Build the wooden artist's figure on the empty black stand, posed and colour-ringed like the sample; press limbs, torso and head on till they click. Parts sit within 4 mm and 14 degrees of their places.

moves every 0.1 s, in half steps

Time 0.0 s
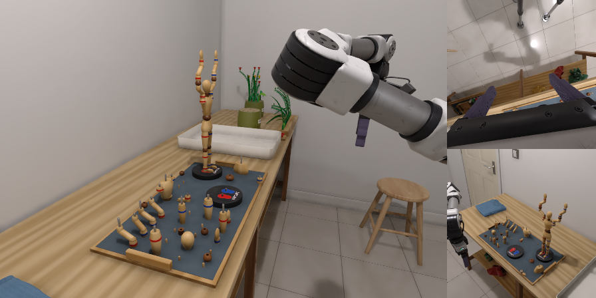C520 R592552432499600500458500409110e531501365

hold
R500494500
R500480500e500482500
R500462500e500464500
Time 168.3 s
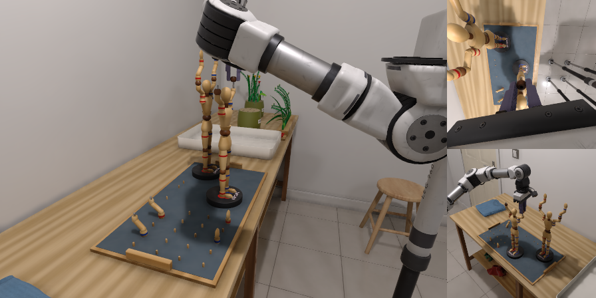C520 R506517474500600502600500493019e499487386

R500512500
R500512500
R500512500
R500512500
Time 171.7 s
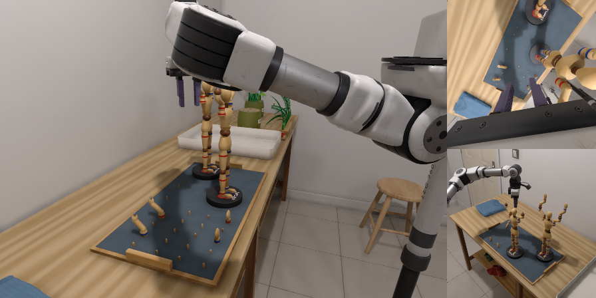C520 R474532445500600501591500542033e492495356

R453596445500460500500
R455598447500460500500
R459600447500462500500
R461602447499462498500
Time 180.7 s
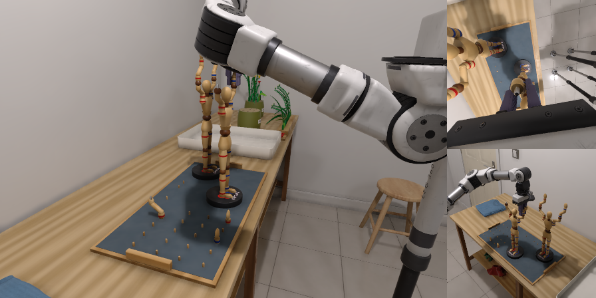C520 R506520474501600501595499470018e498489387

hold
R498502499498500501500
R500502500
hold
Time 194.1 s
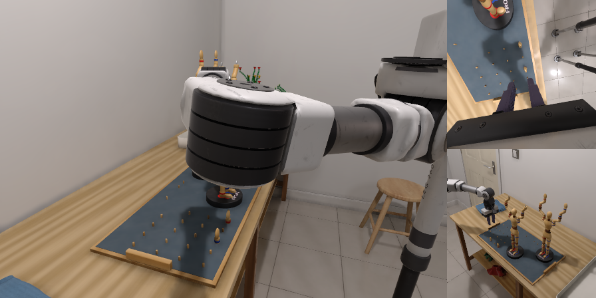C520 R493574404501600500595499468026e501514315

R510630472501500502497
R511624480
R507600489502502499500
R505572496
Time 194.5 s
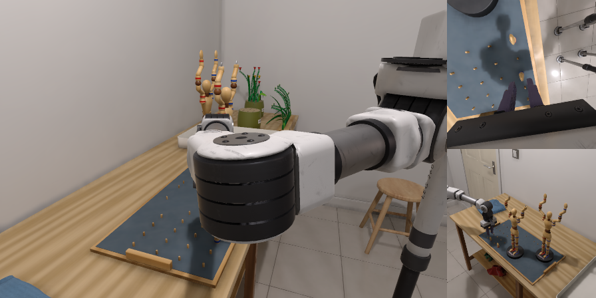C520 R494596400500600500595500467023e503526311

R502538499
hold
R500502500
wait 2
R499506496
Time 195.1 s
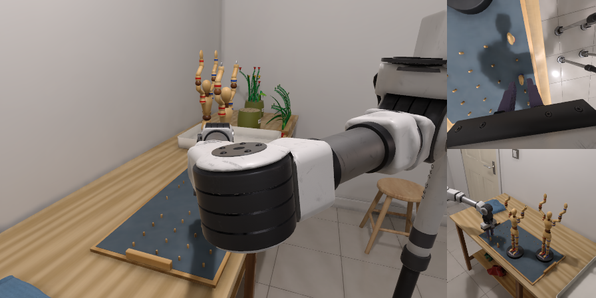C520 R495601400500600500594500467023e503528311

R496512493e505510494
R496518493e506516492
R497522497
R500530500
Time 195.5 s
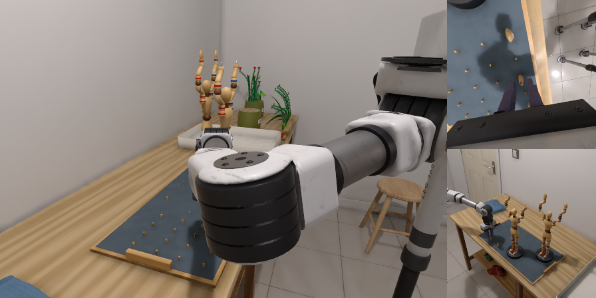C520 R494604399500600500594500467023e504531310

R500536500
R500532500
R500522500
hold
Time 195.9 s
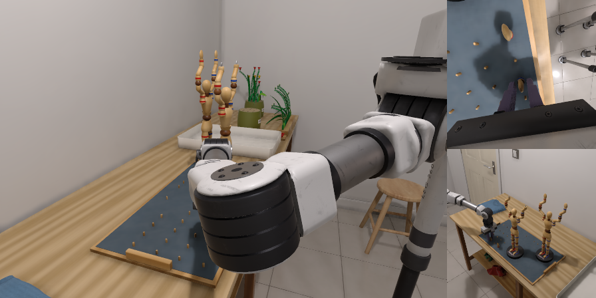C520 R494610399500600500594500467023e504534311

hold
hold
R500500500500498500477
hold
hold
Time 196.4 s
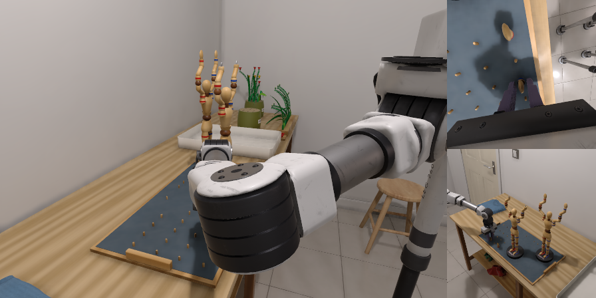C520 R494610399500600500595500468023e504534311

hold
hold
hold
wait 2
R500482500
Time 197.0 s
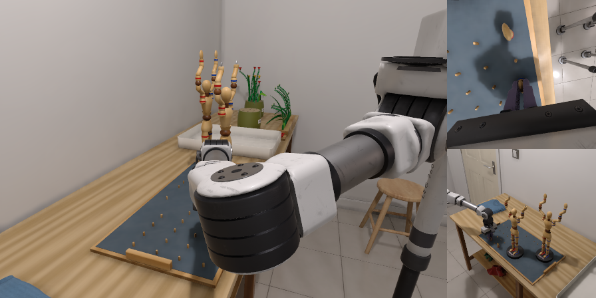C520 R494610399500600500595500468009e504534311

R501462502
R504436507
R510416518
R519396536
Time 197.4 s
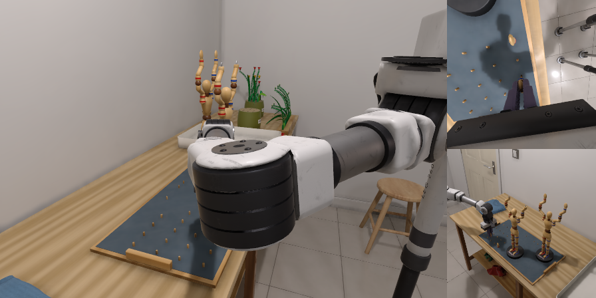C520 R495596402500600500595500468009e503528311

R531386549
R539380553e472448552
R543378552
R544378550
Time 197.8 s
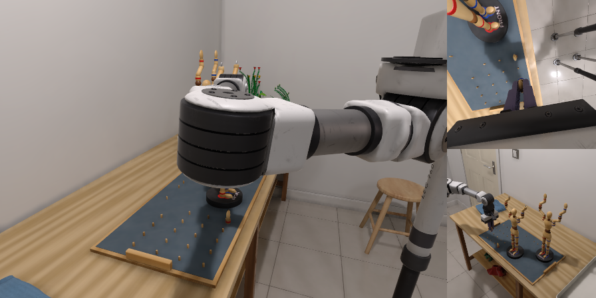C520 R502575411500600501595500468009e498517320

R544378550
R542378550
R542376550
R537376554500498500500
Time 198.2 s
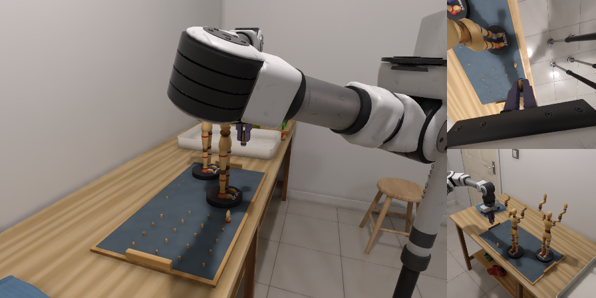C520 R512547423500600501595500468009e495502332

R532376559
R524380568
R518382574
R507388586
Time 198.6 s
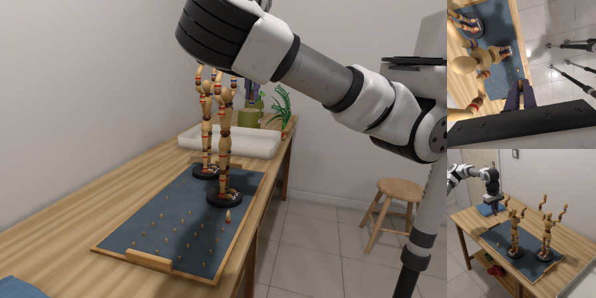C520 R517522437500600501595500469009e496488348

R495396595
R483406605
R472416610502498499500
R466428617502498499500
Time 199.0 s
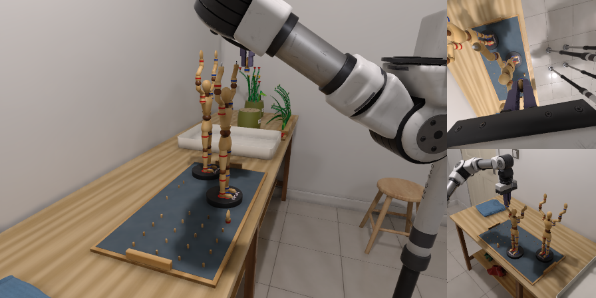C520 R514503458501600502595499469009e500477369

R459440616
R462458603
R466476583
R475500551
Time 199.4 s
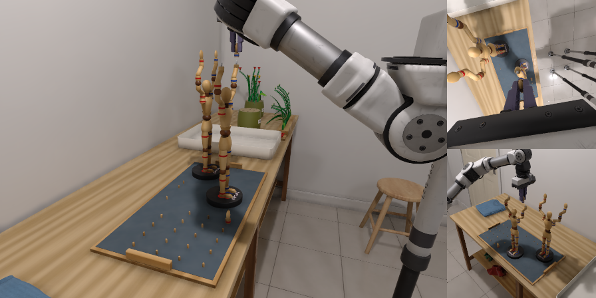C520 R508495475501600502595499469009e507475391

R486518525
R493520506
R496510501
hold
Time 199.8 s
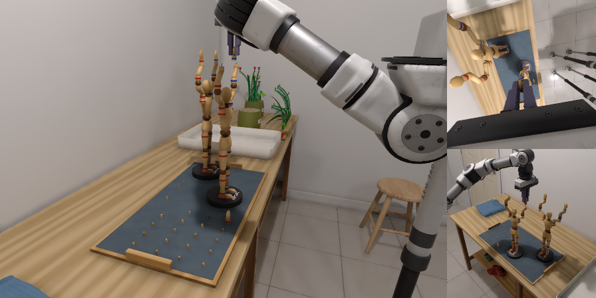C520 R506498478501600503595500470009e507476393

hold
hold
R502500501
R507498504
R512498505
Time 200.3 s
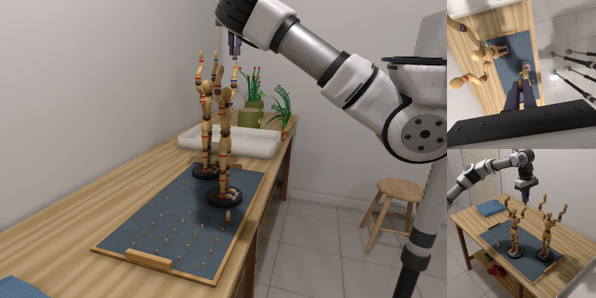C520 R507498479501600503595500469009e507476394

R510500505
R505506503
R500510500
R499512498
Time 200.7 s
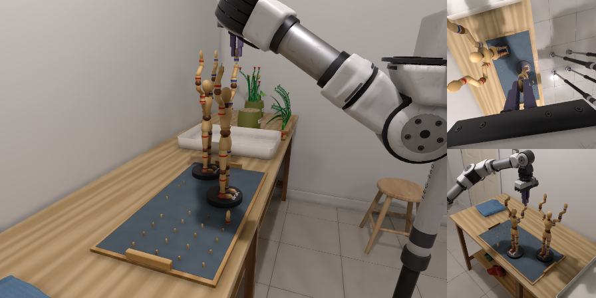C520 R508499479500600502595500469009e507476394

R500512500
R500512500
R500512500
R500512500
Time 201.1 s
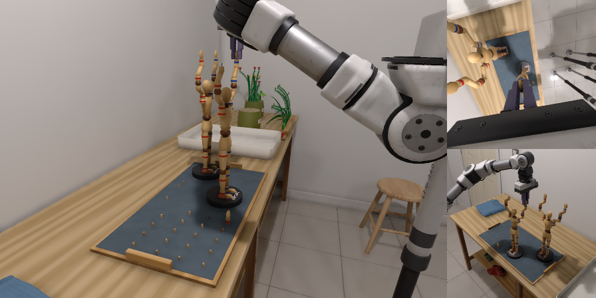C520 R508501479500600503595500469009e507477393

R500516500
R498520501
R498502501500500500500
R496500499
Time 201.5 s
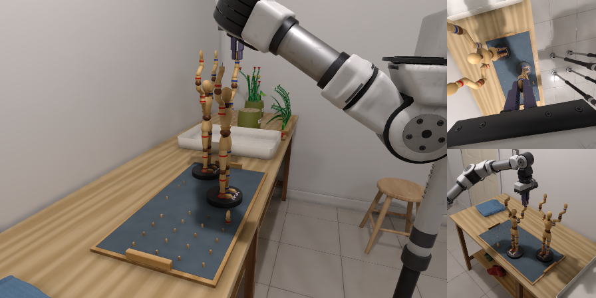C520 R509501479500600503595501469009e506477393

R496502499498500501500
hold
hold
R500502500
R500502500500500500511
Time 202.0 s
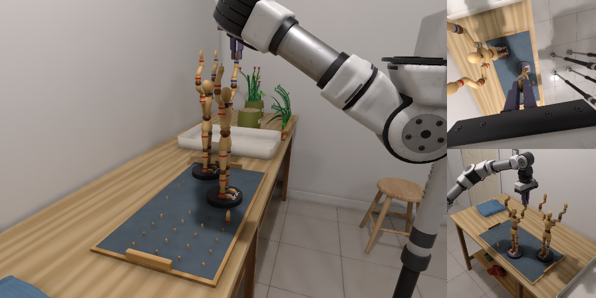C520 R508501479500600503595501469009e507477393

R499502498
hold
hold
hold
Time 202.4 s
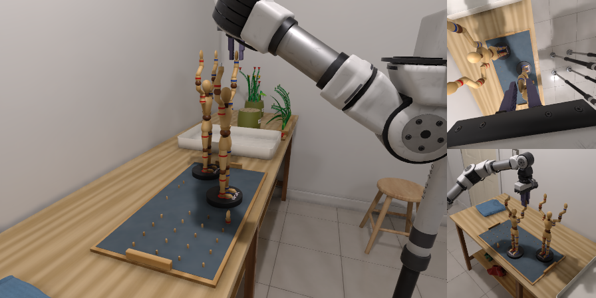C520 R508501479500600503595501470020e506477393

R500486500
R500470500
R499456498
R500452492
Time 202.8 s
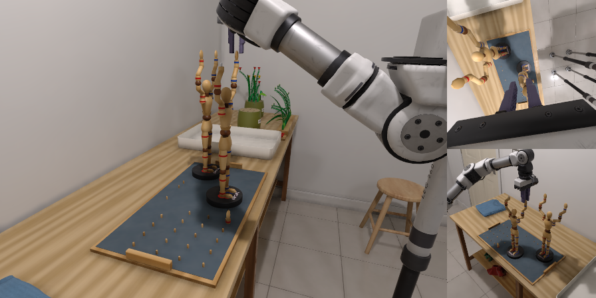C520 R508496479500600503595501469020e508475394

R502462466
R505484434
R508512400
R514532379500498500503
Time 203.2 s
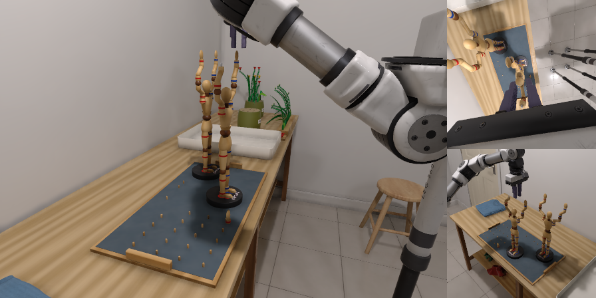C520 R509493467500600503595501469020e506473383

R523552374
R531568378498500501504
R534586390
R538600403499500498500
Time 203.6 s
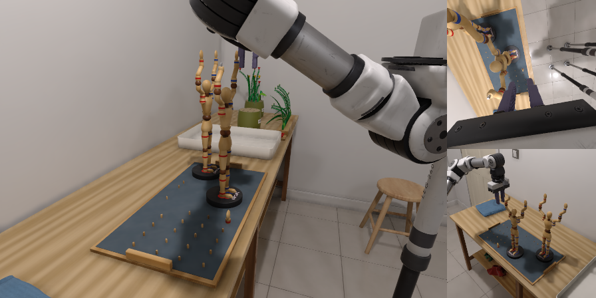C520 R515508441499600503595502470024e500478357

R539612420
R538622437
R533630455
R525636472498502499500
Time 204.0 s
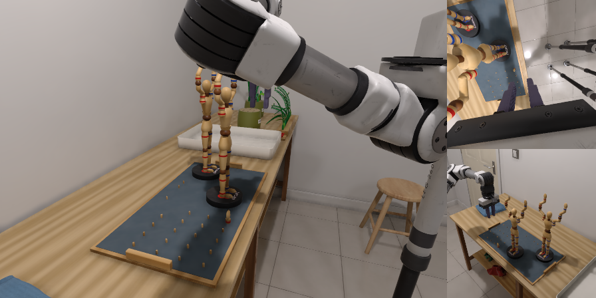C520 R522533429500600502595501470024e497489342

R514640483
R503640491
R488638495
R474636497500502500500
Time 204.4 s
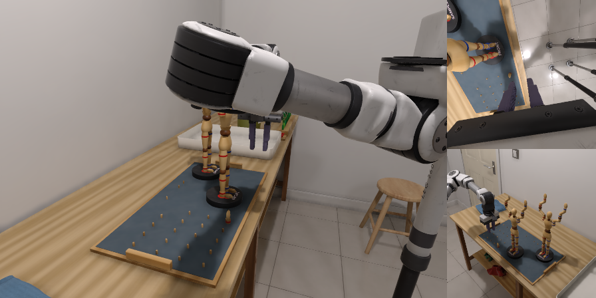C520 R521562427500600501595500469024e493500340

R459632495
R447628491500502500500
R439618483e498570471
R435610478
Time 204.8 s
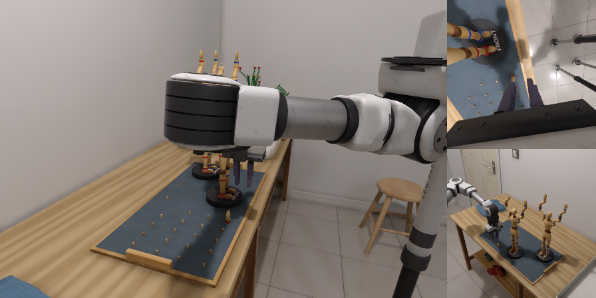C520 R510587424500600500595500468024e491514337

R446592479500500500500
R464570485
R483540492
R493516498
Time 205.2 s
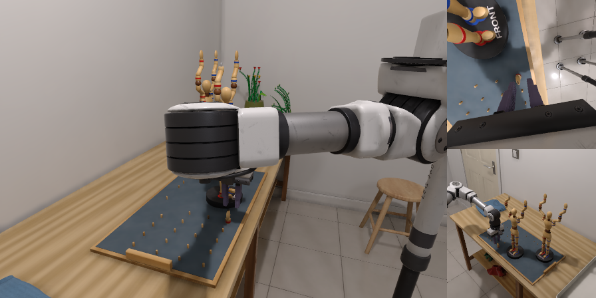C520 R503600422500600500595500468024e492522334

R498502499
hold
hold
R494506500
R489512497
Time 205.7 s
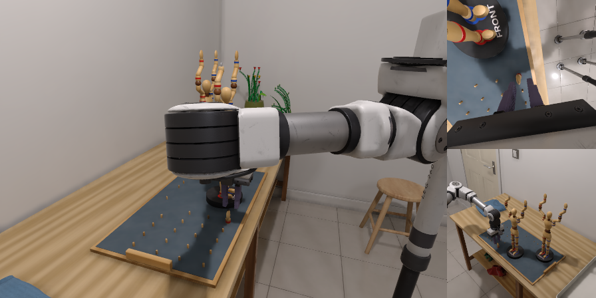C520 R503600421500600500595500468024e492522333

R489518497
R493522498
R498530501
R501536502
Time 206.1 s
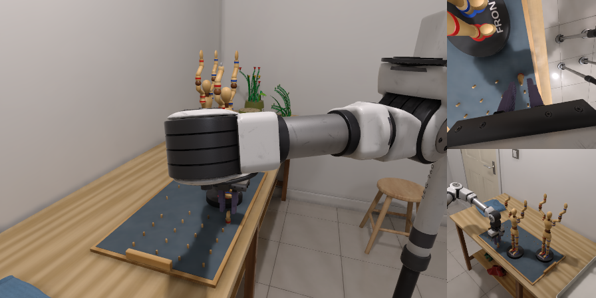C520 R501604421500600500595500468024e492524333

R501530502
R500520500
hold
R500504500
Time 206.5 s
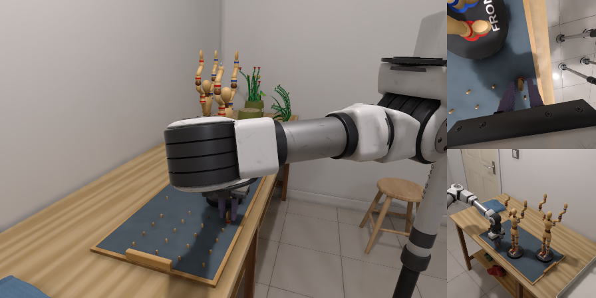C520 R501610421500600500595500468024e492527334

hold
R500500500500500500476
hold
hold
hold
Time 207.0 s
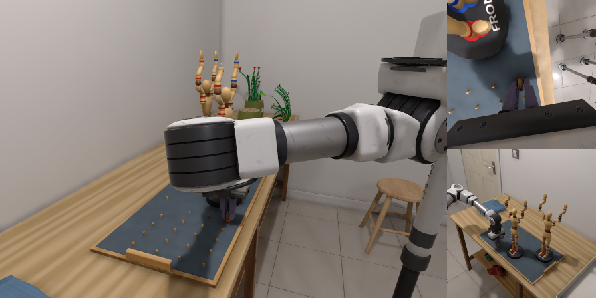C520 R501610421500600500595500468010e492527334

hold
hold
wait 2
R500484500
R499466498
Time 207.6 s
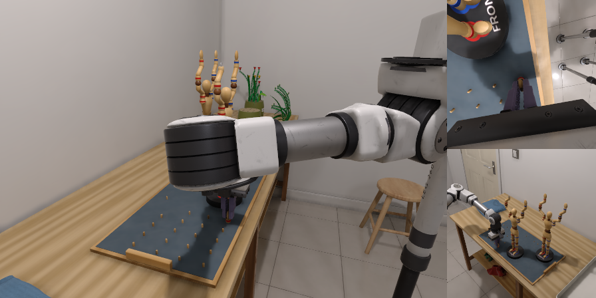C520 R501608421500600500595500468009e492526334

R498436494
R497410488
R502386485502500499500
R508376479e520442461
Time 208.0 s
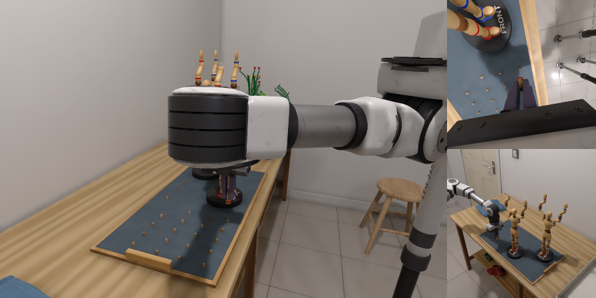C520 R501589419500600501595500468009e494517330

R517370480504500499500
R523370487
R529370493501500498500
R532370501501500498500
